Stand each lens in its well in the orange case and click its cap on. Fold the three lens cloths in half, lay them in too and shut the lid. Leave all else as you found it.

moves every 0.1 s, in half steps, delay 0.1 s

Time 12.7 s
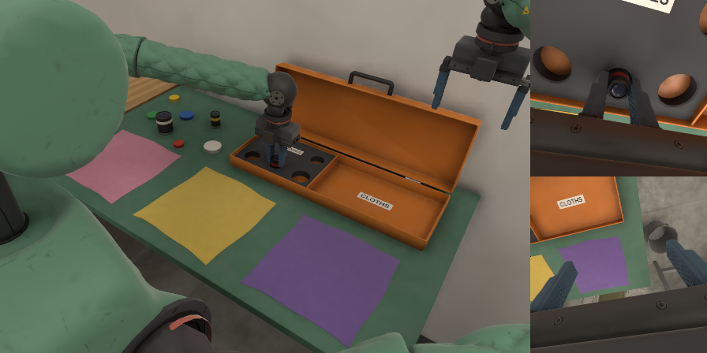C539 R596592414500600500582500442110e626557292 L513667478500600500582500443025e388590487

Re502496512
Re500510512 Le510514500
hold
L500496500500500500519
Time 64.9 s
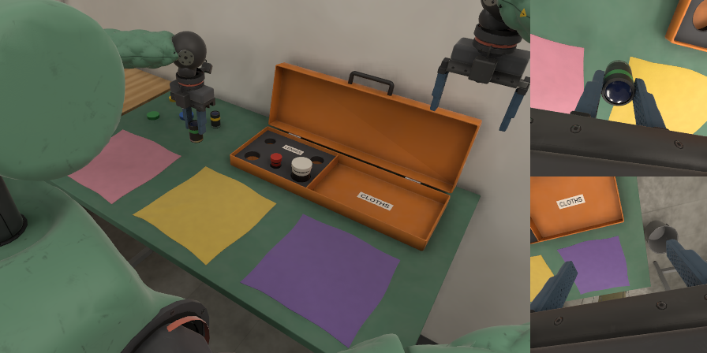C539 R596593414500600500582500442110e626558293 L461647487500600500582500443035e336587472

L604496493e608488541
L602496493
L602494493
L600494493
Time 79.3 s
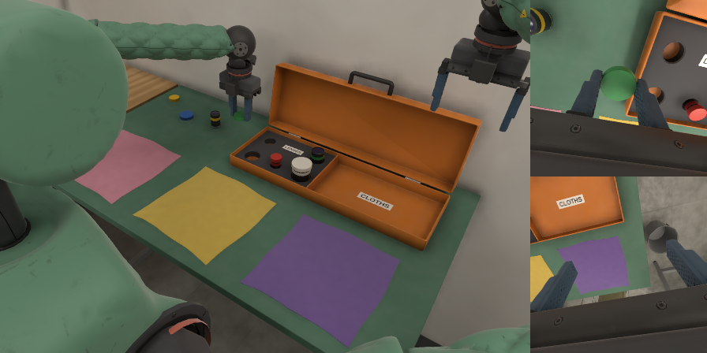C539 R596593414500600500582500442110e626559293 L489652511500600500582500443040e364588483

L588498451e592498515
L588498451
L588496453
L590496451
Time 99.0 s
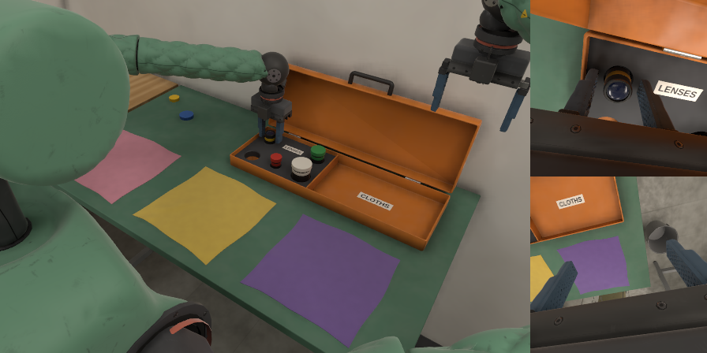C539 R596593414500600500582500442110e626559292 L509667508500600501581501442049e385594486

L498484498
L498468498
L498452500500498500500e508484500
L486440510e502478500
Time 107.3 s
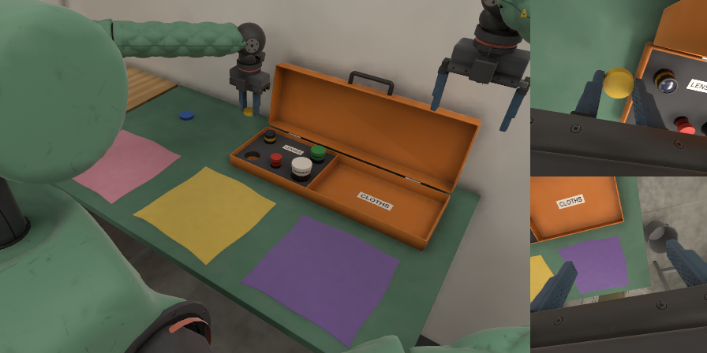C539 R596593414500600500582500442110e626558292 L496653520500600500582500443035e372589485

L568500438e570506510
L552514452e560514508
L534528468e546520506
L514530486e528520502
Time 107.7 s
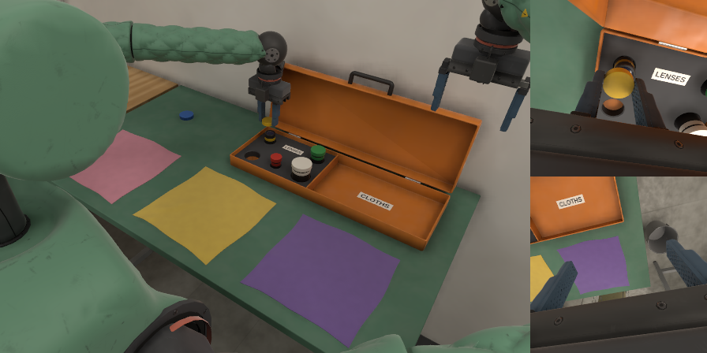C539 R596593414500600500582500442110e626558292 L508656509499600500582500443035e383589486

L504520494
hold
L498496500
hold
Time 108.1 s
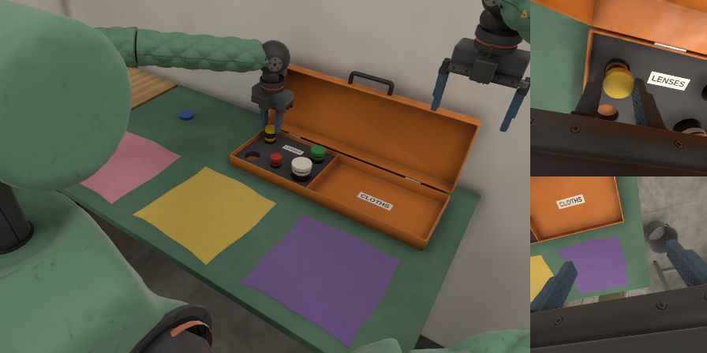C539 R596593414500600500582500442110e626559292 L510660508500600500582500443035e385591486

hold
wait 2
L498498500
L496498500
hold
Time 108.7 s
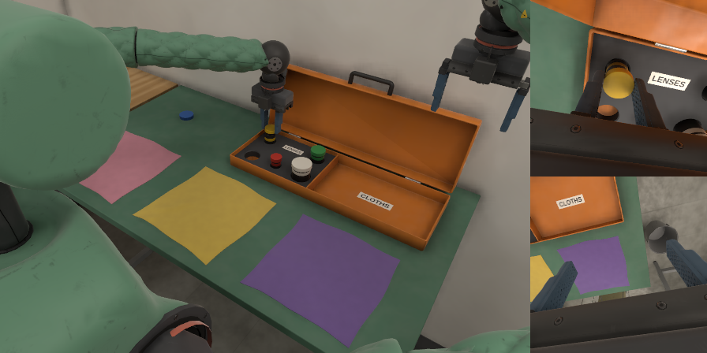C539 R596593414500600500582500442110e626559292 L509660508500600500582500443035e385591486

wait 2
L498498498
L498500498
L496502498
L496502498
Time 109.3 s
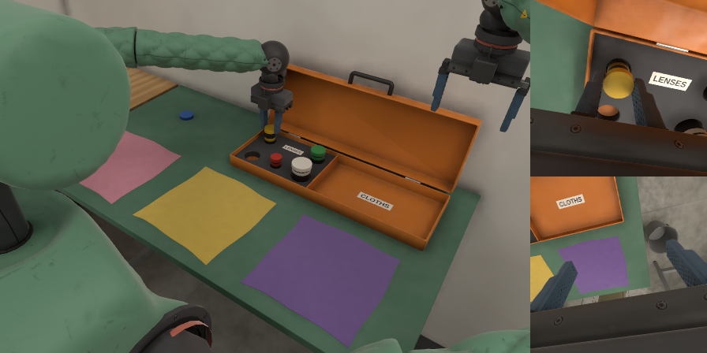C539 R596593414500600500582500442110e626559292 L509660508500600500582500443035e385591486

L496504496
L498504498
L498504498
L498504498
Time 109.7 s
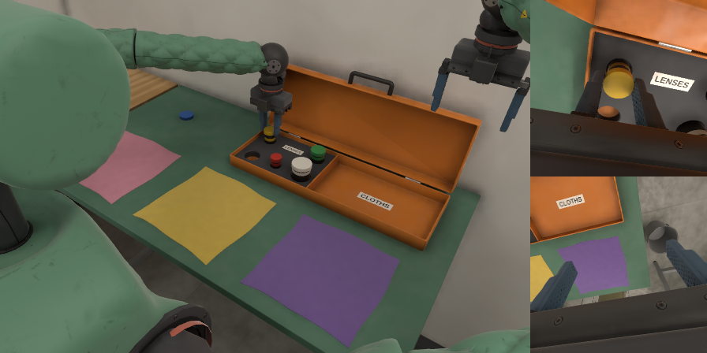C539 R596593414500600500582500442110e626559292 L509661508500600500582500443035e384592486

L498504498
L498504500
L498504500
L498504498
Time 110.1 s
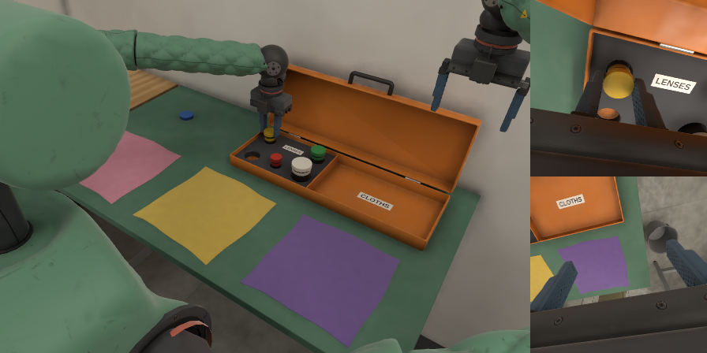C539 R596593414500600500582500442110e626559292 L509663508500600500582500443035e384592486

L498506498
L498508498
L498510498
L498512498
L498514500
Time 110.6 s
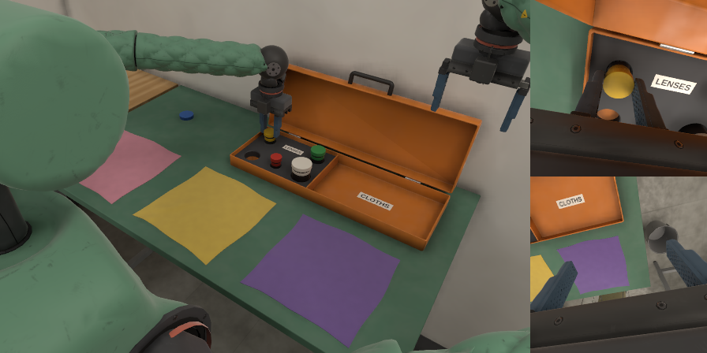C539 R596593414500600500582500442110e626559293 L509663508500600500582500443035e384593486

L498518500
L498520498
L498520498
L498522498
L496522498500500500500
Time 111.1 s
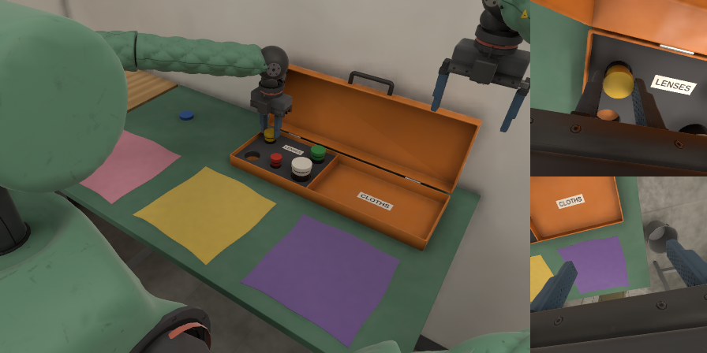C539 R596593414500600500582500442110e626559293 L509663508500600500582500443035e385593486

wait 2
L496516498
L498512498
L498508498
L496504498
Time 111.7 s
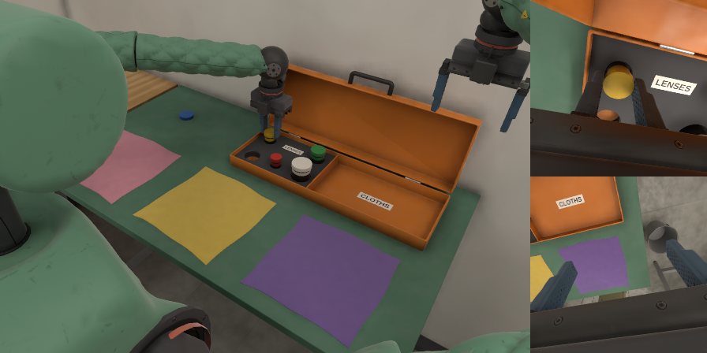C539 R596593414500600500582500442110e626559293 L509663508500600500582500443035e385593486

L496500498
L496496498
L498492498
L498488498
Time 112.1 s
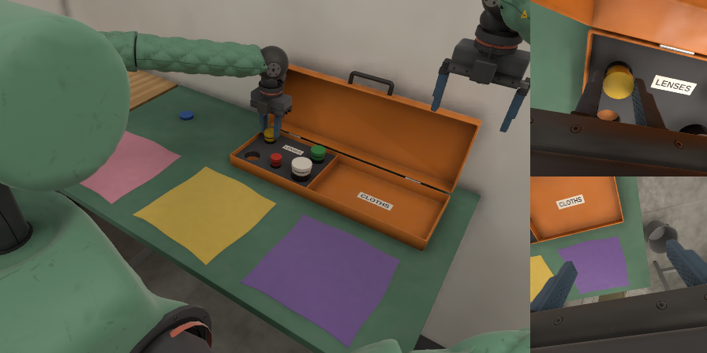C539 R596593414500600500582500442110e626559293 L509663508500600500582500443035e384593486

hold
hold
hold
hold
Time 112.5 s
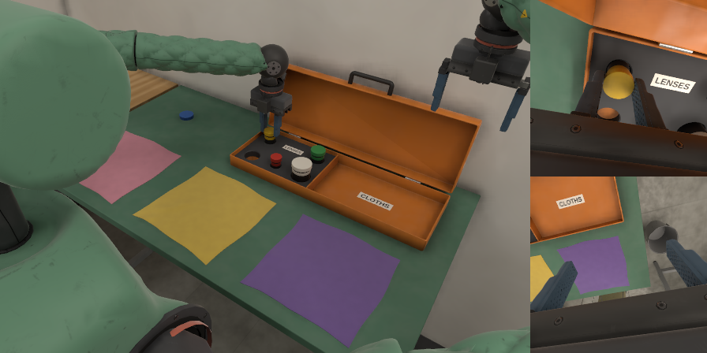C539 R596593414500600500582500442110e626559292 L509662508500600500582500443035e384593486

L498500500
L498502498
L498502498
L498502498500500500519
hold
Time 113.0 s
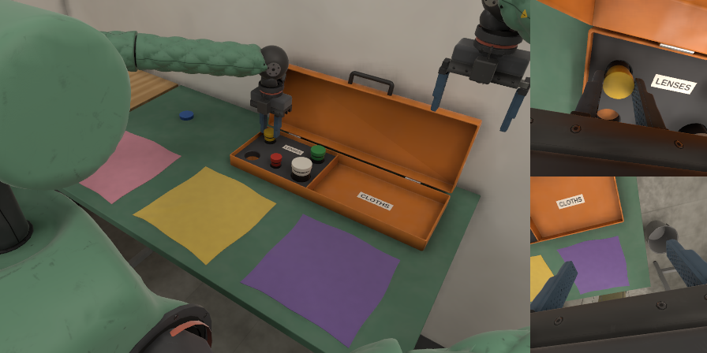C539 R596593414500600500582500442110e626559292 L509663508500600500582500443035e384593486

hold
hold
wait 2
L498490500
L498478500e510490500
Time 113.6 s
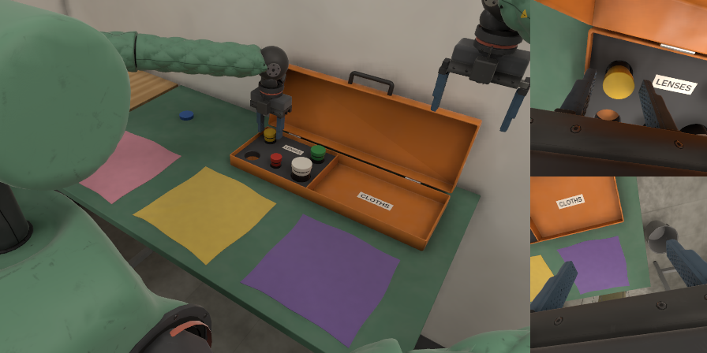C539 R596593414500600500582500442110e626559292 L509663508500600500582500443054e384593486

L498460498
L494446498
L468442500
L440450502500500500503
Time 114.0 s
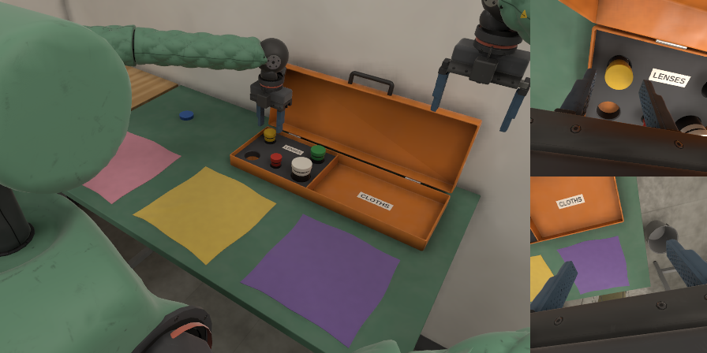C539 R596593414500600500582500442110e626560293 L508657508500600500582500443054e384590486

L416468505
L406486507e428502488
L400498507e422502484
L402500507
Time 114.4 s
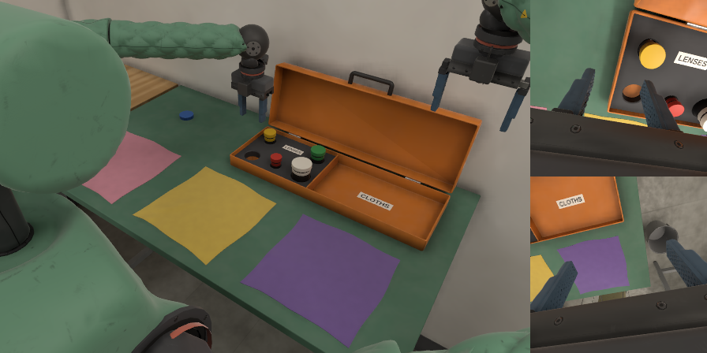C539 R596593414500600500582500442110e626559292 L493650509500600500582500443057e369588484

L400500505
L402498505
L402496505500500500503
L400498505e426506470
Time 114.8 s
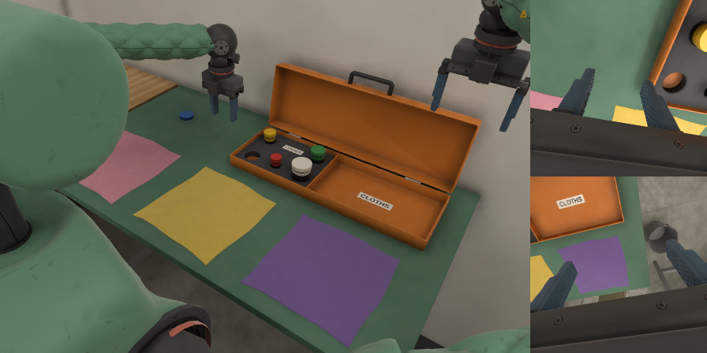C539 R596593414500600500582500442110e626559293 L473650510500600500582500443057e350589478

L398498507
L402498505
L402496505
L402496505
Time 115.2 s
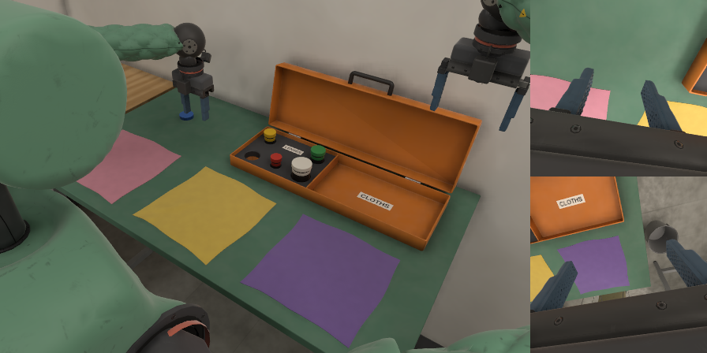C539 R596593414500600500582500442110e626559293 L453650511500600500582500442060e333591471

L404496505
L404498505500498500504
L402498505
L402496505
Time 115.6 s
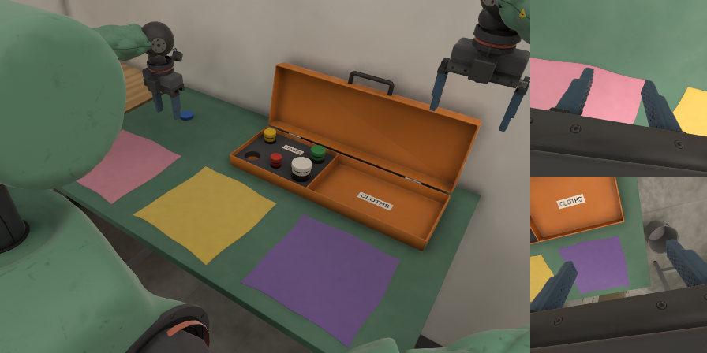C539 R596593414500600500582500442110e626559293 L433650513501600500582500443060e317593461

L402496505
L404496505
L400498505
L402496505500500502503
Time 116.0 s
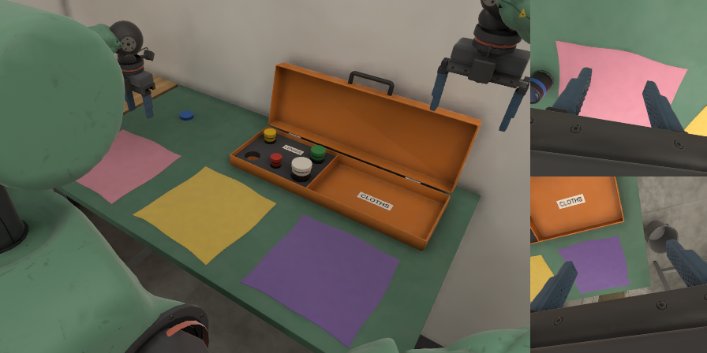C539 R596593414500600500582500442110e626559293 L412650514501600500582499443064e303596449

L400496505
L402496505
L400500505500500500500
L408506505
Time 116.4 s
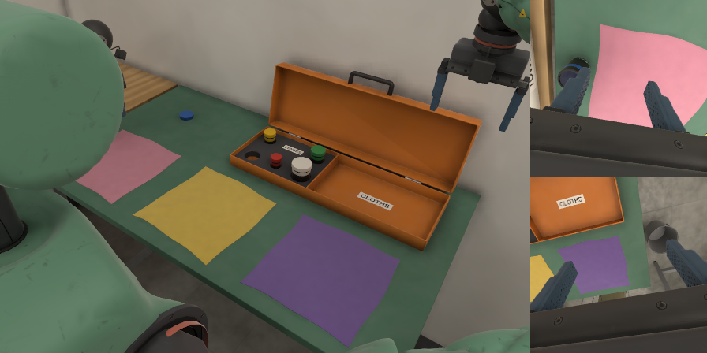C539 R596593414500600500582500442110e626559293 L392650515500600500582500443067e292597437

L422530504e474510466
L446556502e486512480
L472566500e498510496
L490558498
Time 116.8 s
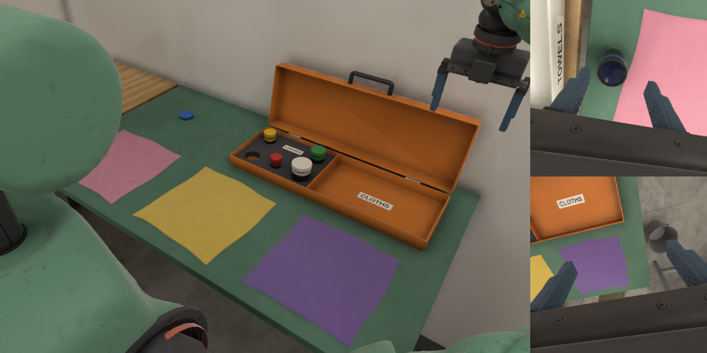C539 R596593414500600500582500442110e626560293 L376657516501600500582499443067e285599428

L500540498
L502524496
L502508496
hold
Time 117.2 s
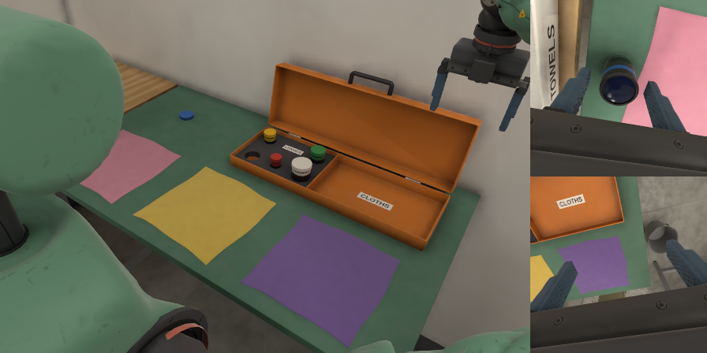C539 R596593414500600500582500442110e626560293 L375667516500600500582500443067e285600428

hold
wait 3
L502494498
hold
hold
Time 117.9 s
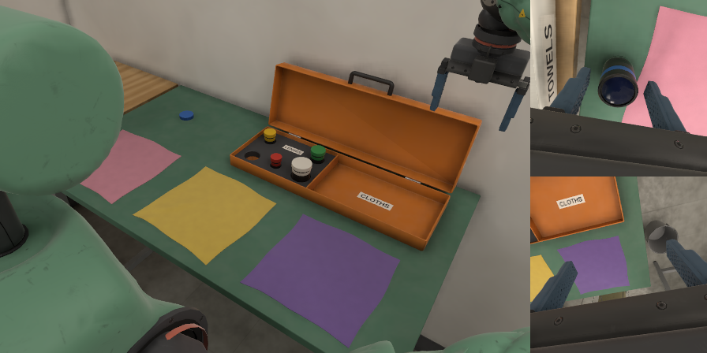C539 R596593414500600500582500442110e626560293 L375667516500600500582500443067e285600428

hold
L500494498500502500495
L500492500
hold
L500496498500500500495
L500496498500500500495
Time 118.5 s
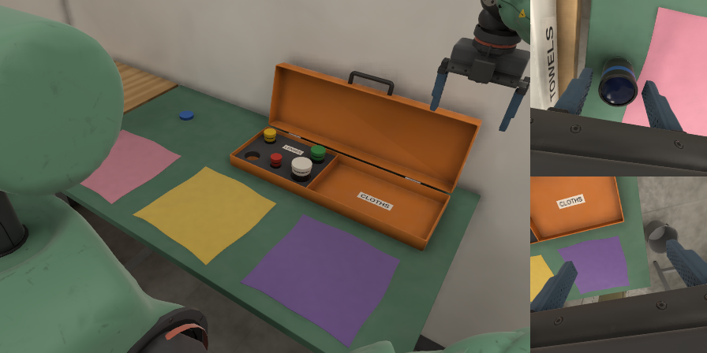C539 R596593414500600500582500442110e626560293 L375666517500600500582500442062e285600428

L500496498500500500495
L500496498500500500495
L500496496500500500495
L500496496500500500495
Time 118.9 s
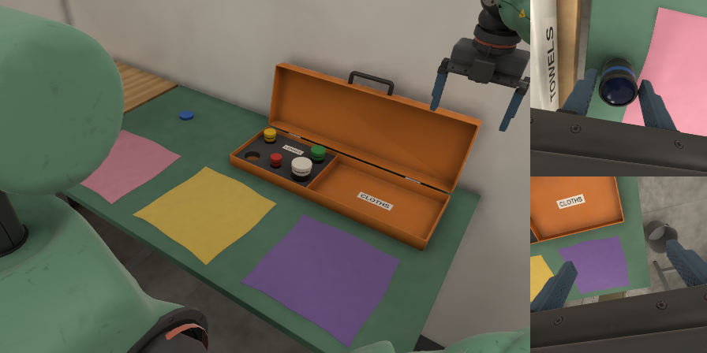C539 R596593414500600500582500442110e626560293 L375667517500600500582500442052e285600428

L502496498500500500495
L502496498500500500495
L500496498500500500495
hold
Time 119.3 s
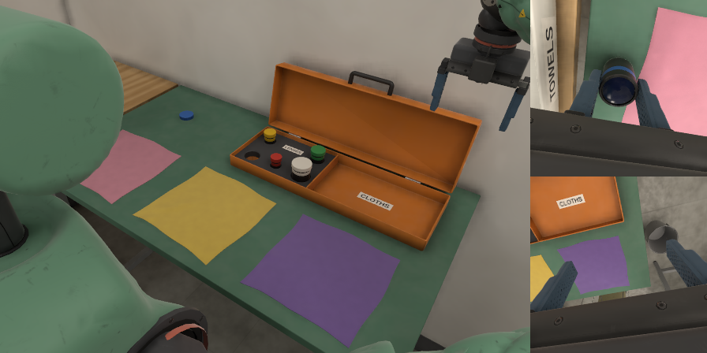C539 R596593414500600500582500442110e626560293 L375666517500600500582499442042e285600428

L500496498500500500495
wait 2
L500488498
L500478496
L500458496502500502500
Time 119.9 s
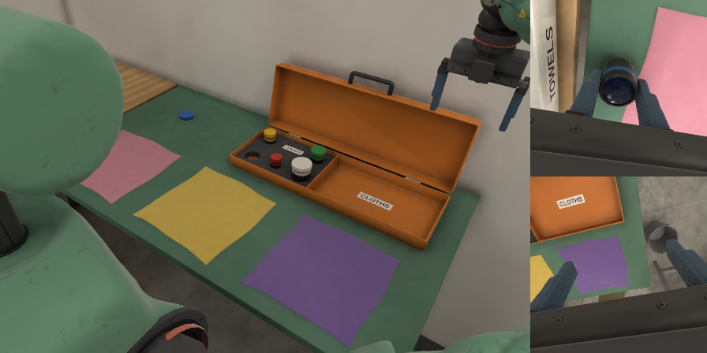C539 R596593414500600500582500442110e626560293 L375666517500600499582499442041e285600428

L504442496
L524430492
L548434486
L574456482
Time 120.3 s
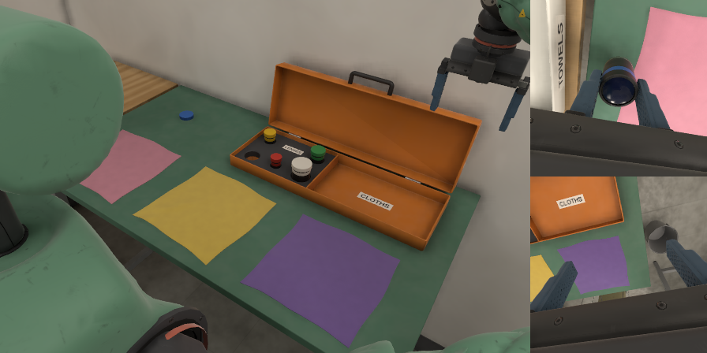C539 R596593414500600500582500442110e626560293 L377656516500600500582500442041e285599428

L594478477
L600494475e548490562
Re500496510 L602496473e552484562
L600496473e556482562
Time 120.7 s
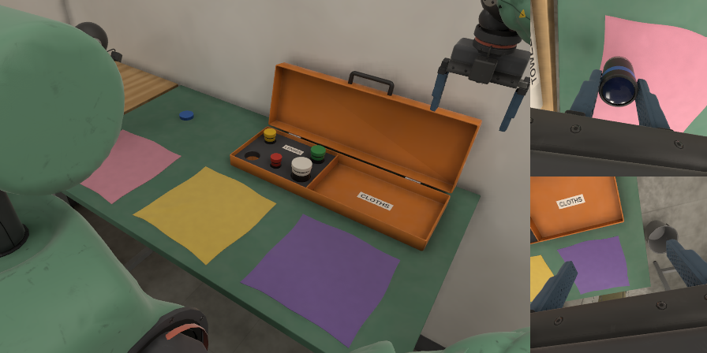C539 R596593414500600500582500442110e626560293 L394651512499600500582501442041e292598437

L604496473
L606496473
L600496475
L598496473
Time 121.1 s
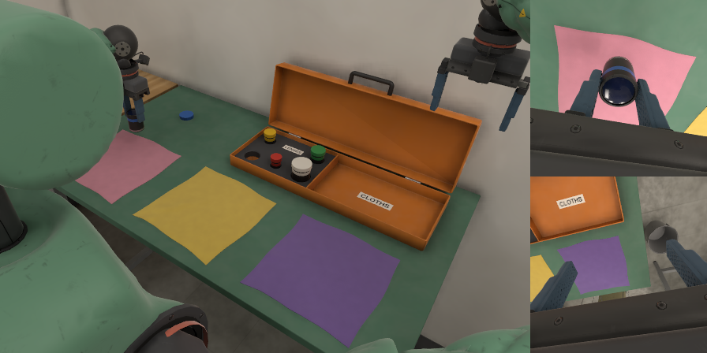C539 R596593414500600500582500442110e626559293 L415651508499600500582501442041e303595449

L600496473e576484562
L598496475
L598494475
L600496473
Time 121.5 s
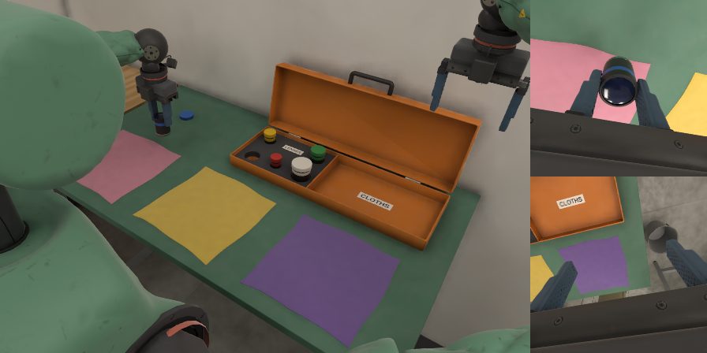C539 R596593414500600500582500442110e626559293 L434651504499600500582501442041e316593460

L600496473
L600496473e590488551
L600496473e596488549
L600496475e596488545
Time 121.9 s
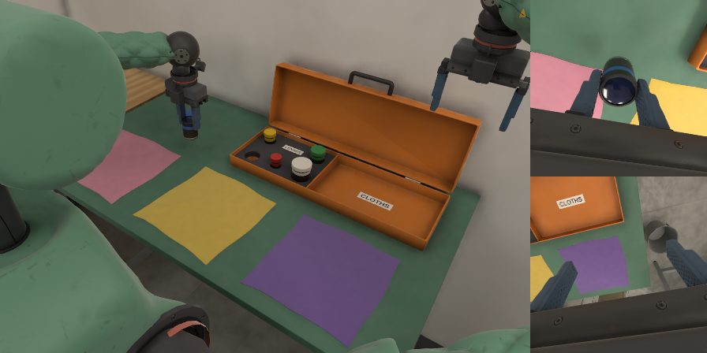C539 R596593414500600500582500442110e626559293 L455652499499600500582501442041e332591470

L598496475
L600496473
L598496475
L598498473
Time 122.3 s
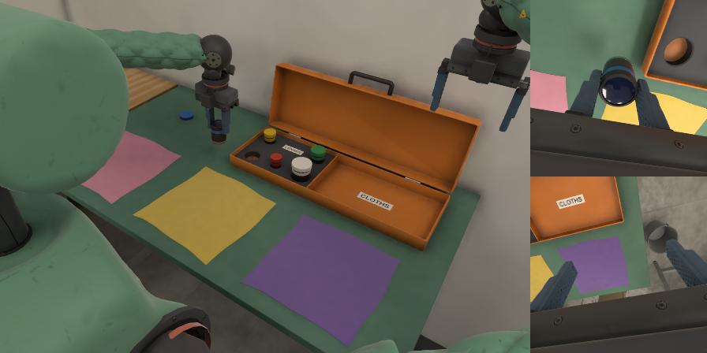C539 R596593414500600500582500442110e626560293 L475652494499600500582501442041e350589478

L592504475e600500527
L572520480e580502519
L544532488
L518532496
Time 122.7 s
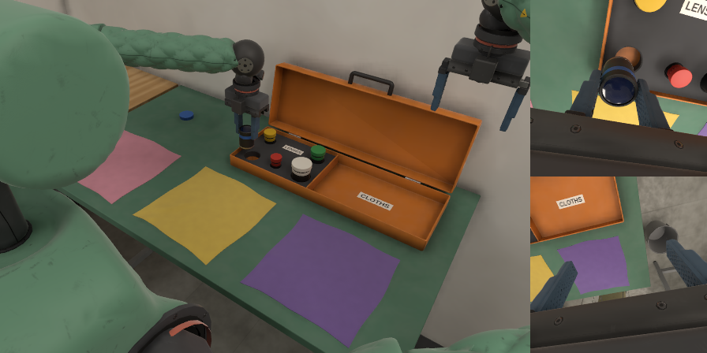C539 R596593414500600500582500442110e626559293 L494654490499600500582501442041e368588484

L504520498
L496510498
hold
hold
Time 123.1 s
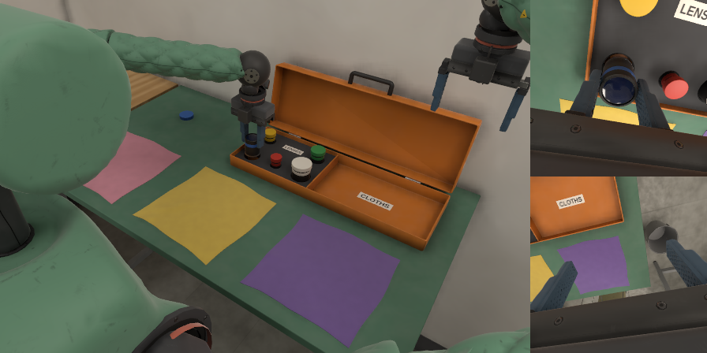C539 R596593414500600500582500442110e626560293 L496659489499600500582501442041e371590484

hold
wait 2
L498498500
L496498500
hold
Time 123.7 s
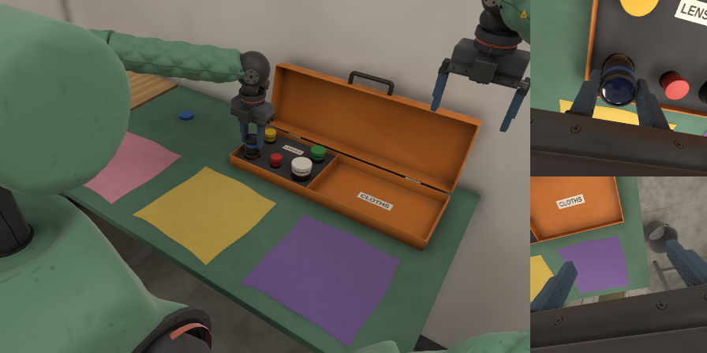C539 R596593414500600500582500442110e626560293 L496660489499600500582501442041e371591484

L498496498
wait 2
L500500498
L500504498500498498500
L500508498
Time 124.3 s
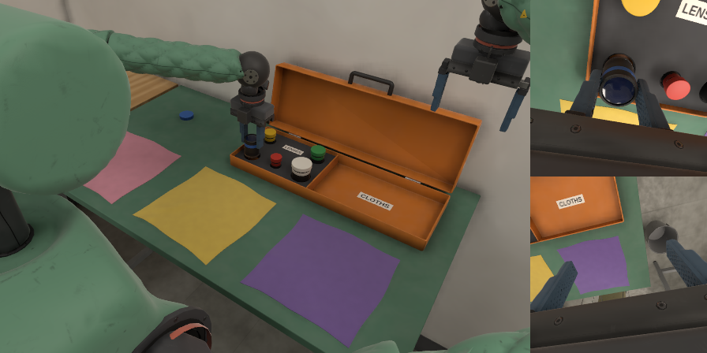C539 R596593414500600500582500442110e626560293 L496660489500600500582501442041e370591484

L498508498
L498506498
L500504498
L500504498
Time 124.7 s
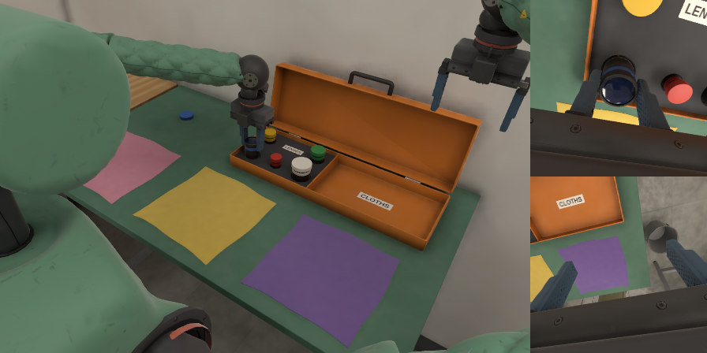C539 R596593414500600500582500442110e626560293 L496662489500600500582500443041e370592484

L500506498
L498506500
L498506500
L498504498
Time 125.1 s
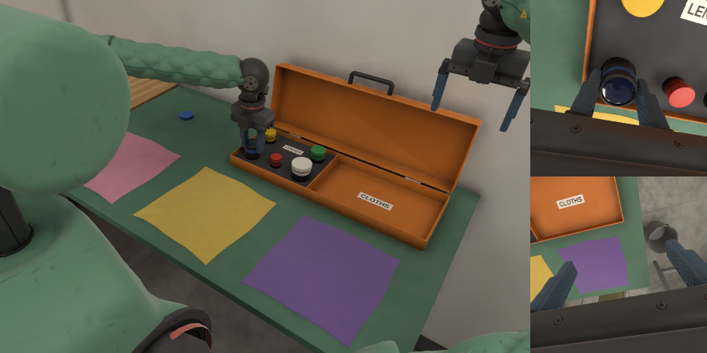C539 R596593414500600500582500442110e626560293 L496664489500600500582500443041e370593484

L498504498
L500502498
L500502498
hold
